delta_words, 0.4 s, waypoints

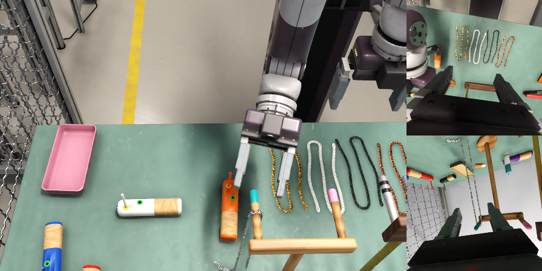R 101 613 329, -23 36 -90, 97 -1 -25, 60. L 282 539 455, 0 100 0, 100 0 -3, 94. Camera 838, 1 82 57, 100 -1 0

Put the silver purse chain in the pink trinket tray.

R right 3 near 3 tipnear 1 L away 1
